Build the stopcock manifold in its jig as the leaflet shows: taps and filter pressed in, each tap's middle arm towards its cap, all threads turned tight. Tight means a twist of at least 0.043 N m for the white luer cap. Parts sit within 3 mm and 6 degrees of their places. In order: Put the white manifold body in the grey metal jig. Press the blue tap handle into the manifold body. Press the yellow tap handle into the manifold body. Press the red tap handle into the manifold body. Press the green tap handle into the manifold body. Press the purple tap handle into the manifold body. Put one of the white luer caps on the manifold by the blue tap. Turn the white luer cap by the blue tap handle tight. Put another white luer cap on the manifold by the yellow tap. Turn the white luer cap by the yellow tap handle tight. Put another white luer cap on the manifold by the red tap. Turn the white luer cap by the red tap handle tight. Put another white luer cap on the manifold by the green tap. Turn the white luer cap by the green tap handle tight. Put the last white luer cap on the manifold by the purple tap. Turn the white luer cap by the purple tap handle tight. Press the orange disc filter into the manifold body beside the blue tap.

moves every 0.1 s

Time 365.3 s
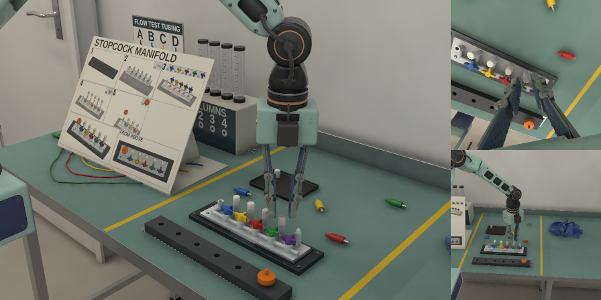C524 R519608444500600500600500504022e451483450

R500500500501446500500
R500500500500447500500
R500500500500447500500
R500500500500447500500
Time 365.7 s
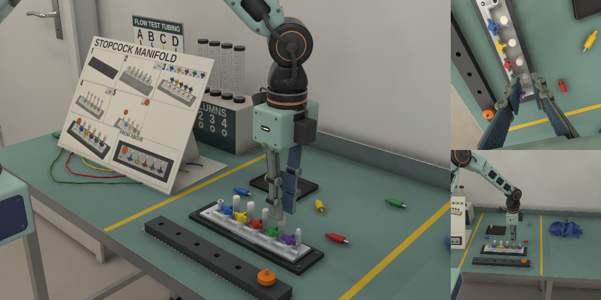C524 R519608444501600500567500574022e453480443

R500501500500446501500
R500501500501447501500
R500500500501447500500
R500499500500447500500
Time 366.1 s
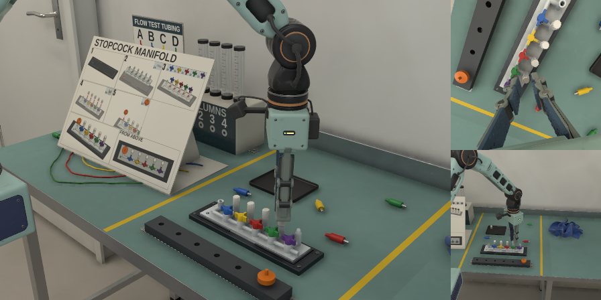C524 R519608444500600500493500600022e455479435

R500500500500446500500
R500500500500447501500
R500500500500447501500
R500500500501449500500
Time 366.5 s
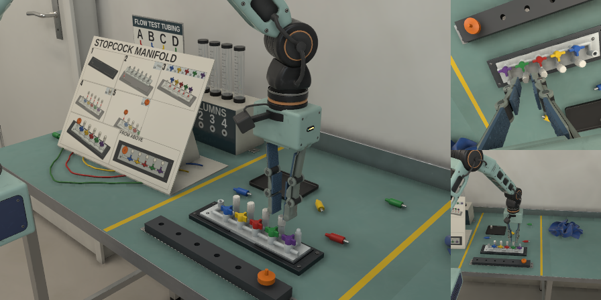C524 R519608444500600500423500564022e456479428

R500502500501455500500
R500506500500470500500
R500510500500484500500
R500507500500493500500
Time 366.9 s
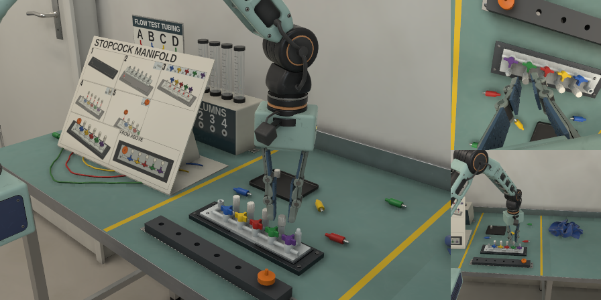C524 R519610444500600500402500522022e458480424

R500502499500498500478
hold
hold
hold
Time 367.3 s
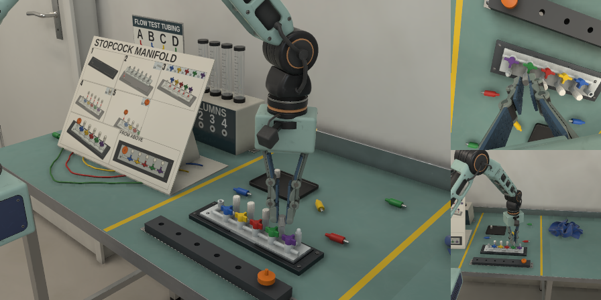C524 R520611444500600500402500520013e459481423

R499500500
hold
hold
R500502500
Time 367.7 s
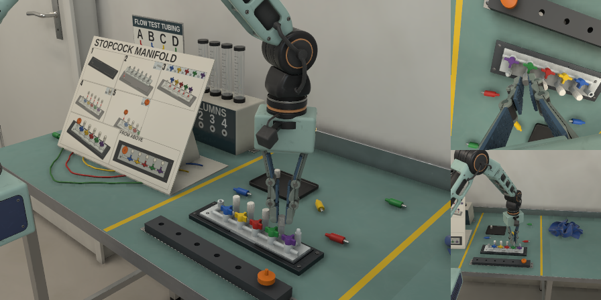C524 R519611444500600500402500520012e459480423

R500503500500503501500
R500504500500515500500
R499504500500530500500
R499504500500542500500
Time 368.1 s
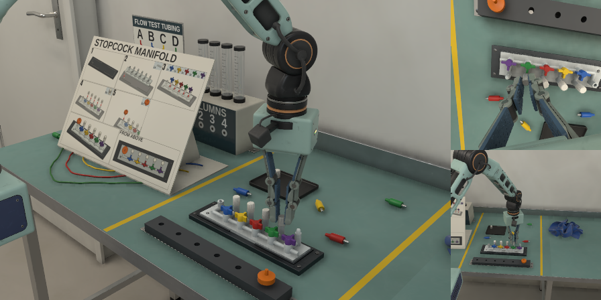C524 R519611444500600500409500542012e458480425

R499504500500548500500
R499504500499551500500
R500504500499553501500
R500504500500553501500
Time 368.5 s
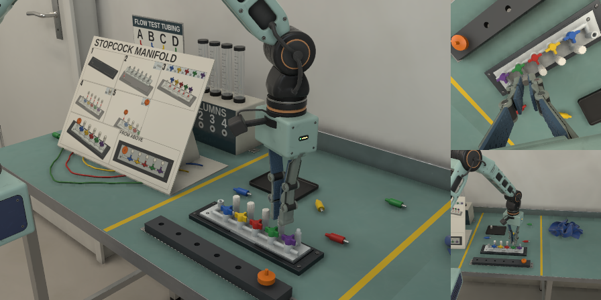C524 R519611444500600500460500592012e457481433

R500504500500553500500
R499504500499552500500
R500504500499552500500
R500504500499552500500
